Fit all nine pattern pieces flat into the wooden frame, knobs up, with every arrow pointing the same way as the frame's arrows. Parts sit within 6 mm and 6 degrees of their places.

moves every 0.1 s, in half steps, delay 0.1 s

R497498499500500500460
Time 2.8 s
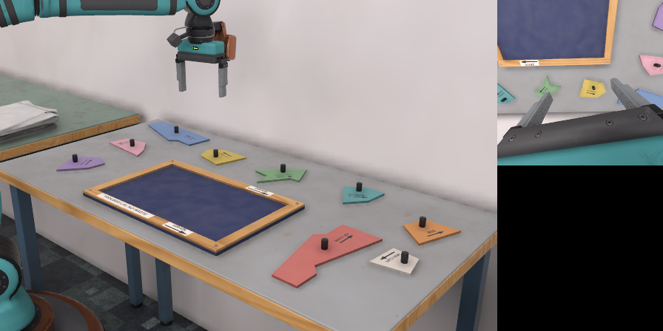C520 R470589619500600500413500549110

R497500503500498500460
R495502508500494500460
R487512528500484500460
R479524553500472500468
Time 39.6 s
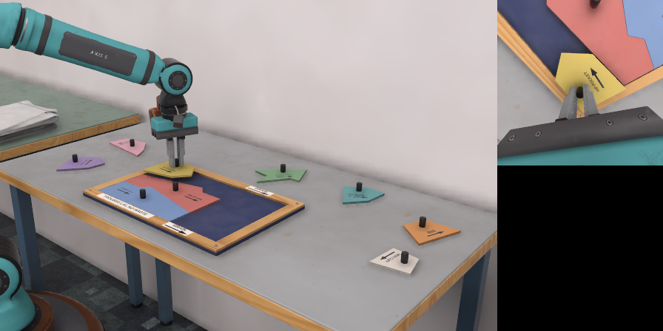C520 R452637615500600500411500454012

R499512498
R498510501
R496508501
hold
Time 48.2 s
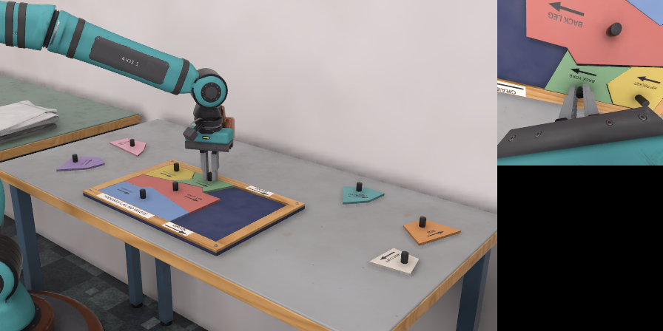C520 R475640599500600500403500524023

hold
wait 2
R498488501500504500500
R497478499500510500500
R502460495500522500500
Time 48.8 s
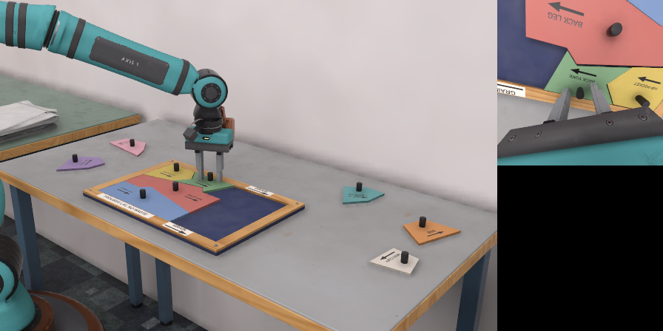C520 R475640599500600500403500524037

R511448485500532500500
R535448463500540500500
R559458440500544500500
R580476417500546500500
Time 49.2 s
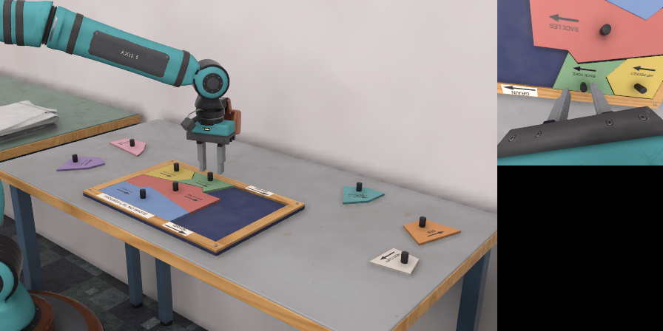C520 R477633597500600500408500539037

R590488404500548500500
R596494398500548500500
R600496396499548498500
R600498396499548498500
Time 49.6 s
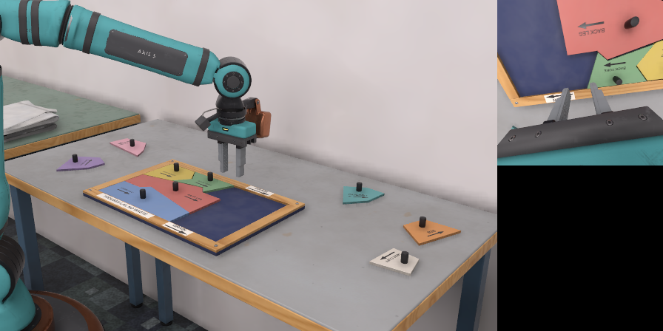C520 R491630583499600501421499562037

R599498395497546499500
R599498395497546499500
R601498394497546499500
R602498396499548498500
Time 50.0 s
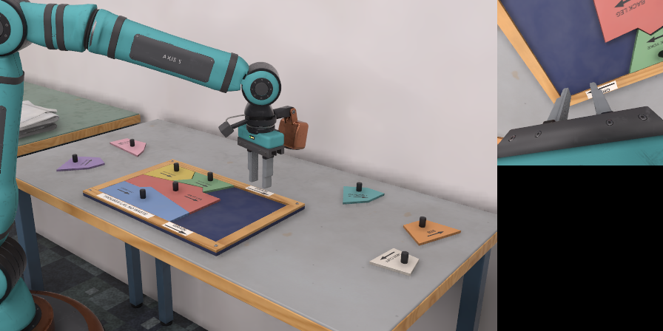C520 R508630566500600501441499581037

R600498396500548500500
R600498396500546500500
R600498396498546501500
R600500396497546499500
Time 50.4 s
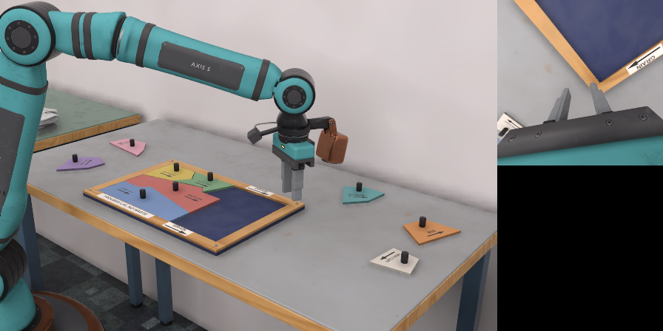C520 R525630549499600501465499594037

R600498396497548499500
R599498395499548498500
R600498396499546498500
R599498395499546498500
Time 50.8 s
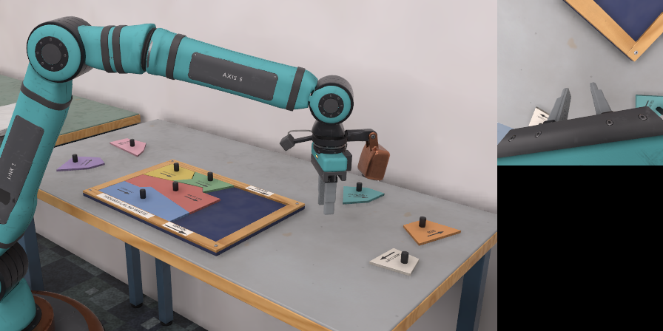C520 R542630532500600500491500600037

R600500396499546498500
R600504396500548500500
R599510399500546500500
R589516407498544501500
